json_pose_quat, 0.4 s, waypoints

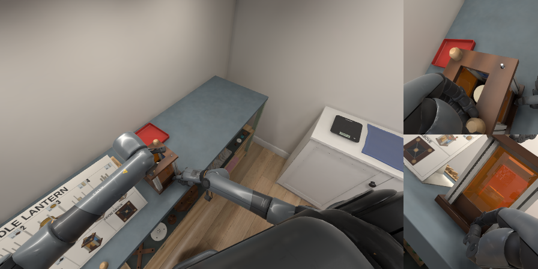R 486 -74 4, 22 25 -94, 64 69 34, 0, tips 35 77 94, 30 110 121, 6 40 65, -13 37 60. L 498 54 201, -31 3 -95, -95 5 31, 19, tips 17 -30 124, 25 -66 125, 6 -65 125, -13 -40 67. Base. Camera 120 -27 799, 61 -23 -76, -35 -94 0
{"right": {"position": [0.486, -0.074, 0.004], "rotation": [0.060, 0.356, 0.918, 0.162], "gripper": 0.000, "thumb": [0.035, 0.077, 0.094], "index": [0.030, 0.110, 0.121], "middle": [0.006, 0.040, 0.065], "ring": [-0.013, 0.037, 0.060]}, "left": {"position": [0.498, 0.054, 0.201], "rotation": [0.103, 0.678, -0.719, -0.116], "gripper": 0.019, "thumb": [0.017, -0.030, 0.124], "index": [0.025, -0.066, 0.125], "middle": [0.006, -0.065, 0.125], "ring": [-0.013, -0.040, 0.067]}, "base": [0.000, 0.000, 0.000]}

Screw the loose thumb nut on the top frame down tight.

{"right": {"position": [0.485, -0.077, -0.005], "rotation": [0.055, 0.357, 0.921, 0.147], "index": [0.029, 0.098, 0.124]}, "left": {"position": [0.496, 0.053, 0.199], "rotation": [0.043, 0.280, -0.947, -0.154], "gripper": 0.003, "thumb": [0.017, -0.040, 0.121], "index": [0.025, -0.060, 0.124], "middle": [0.006, -0.061, 0.123], "ring": [-0.013, -0.041, 0.062]}}
